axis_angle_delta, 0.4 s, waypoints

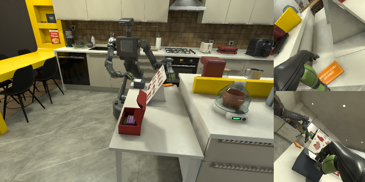R 447 198 823, -5 77 -63, -4 63 78, 2, tips 15 37 124, 21 53 125, 3 54 125, -12 53 122, -27 50 109. L 310 583 818, 1 0 -100, -88 -48 0, 96, tips 15 12 123, 21 -104 125, 4 -106 125, -13 -107 122, -28 -105 102. Base. Camera 1888 654 1394, -87 -24 -43, -28 96 2

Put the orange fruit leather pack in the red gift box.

right position: 0.0 0.0 -0.1; rotation: -0.76 0.63 -0.12 0.1; gripper: 0.0; thumb: 0.0 0.4 -0.1; index: 0.0 -0.3 -0.1; middle: 0.0 -0.4 -0.2; ring: 0.0 0.0 0.0; little: 0.0 0.1 0.0
left position: 0.1 0.0 0.1; rotation: -0.09 0.07 0.99 5.0; thumb: 0.0 0.0 0.1; index: 0.0 -0.2 0.0; little: 0.0 0.1 0.0
base: 0.0 0.0 0.0
